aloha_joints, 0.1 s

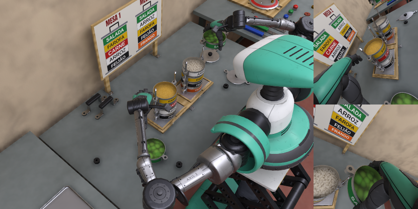R joints 98 80 -69 132 63 -93 69, 459 -297 267, 7 -5 -100, 93 -37 8, 96, tips 15 -10 122, 21 113 119, 3 110 123, -13 108 121, -28 105 101. L joints 91 80 -77 123 102 -54 -15, 453 194 195, 5 -8 -100, -58 81 -10, 96, tips 15 31 112, 21 -124 112, 4 -124 114, -13 -125 110, -29 -118 91. Torso joints 217. Base. Camera -93 790 1201, 41 -50 -76, -77 -64 0
[1.596, 1.394, -1.350, 2.142, 1.779, -0.935, -0.255, 1.00, 0.015, 0.031, 0.112, 0.021, -0.124, 0.112, 0.004, -0.124, 0.114, -0.013, -0.125, 0.110, -0.029, -0.118, 0.091, 1.715, 1.388, -1.209, 2.306, 1.099, -1.617, 1.210, 1.00, 0.015, -0.010, 0.122, 0.021, 0.113, 0.119, 0.003, 0.110, 0.123, -0.013, 0.108, 0.121, -0.028, 0.105, 0.101, 0.217, 0.000, 0.000, 0.000]

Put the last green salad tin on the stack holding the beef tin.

[1.490, 1.459, -1.393, 2.103, 1.998, -0.937, -0.738, 1.00, 0.015, 0.032, 0.111, 0.021, -0.124, 0.112, 0.004, -0.125, 0.113, -0.012, -0.124, 0.110, -0.029, -0.120, 0.089, 1.779, 1.256, -1.278, 2.273, 1.133, -1.531, 1.136, 0.96, 0.014, -0.001, 0.124, 0.020, 0.108, 0.121, 0.004, 0.103, 0.125, -0.012, 0.104, 0.122, -0.028, 0.105, 0.101, 0.219, 0.000, 0.000, 0.000]
